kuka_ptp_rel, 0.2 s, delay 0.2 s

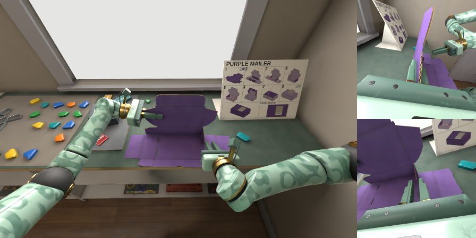R joints 71 39 -110 133 22 -112 142, 451 -124 891, 89 7 -44, 5 -100 -6, 14. L joints 47 19 -23 68 136 -95 -53, 563 77 941, -1 -98 -18, -100 1 -5, 3. Torso joints 301. Base. Head 0 46. Camera 161 0 1337, 69 0 -72, 0 -100 0

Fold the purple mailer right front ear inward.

R: PTP_REL {A1 6.04, A2 4.36, A3 1.57, A4 1.12, A5 15.10, A6 11.28, A7 -9.36}
R: GRIP(0.3)
L: PTP_REL {A1 0.04, A2 0.08, A3 -0.01, A4 0.26, A5 0.00, A6 0.06, A7 0.19}
L: GRIP(0.1)
SET_torso({t1 -1.1})
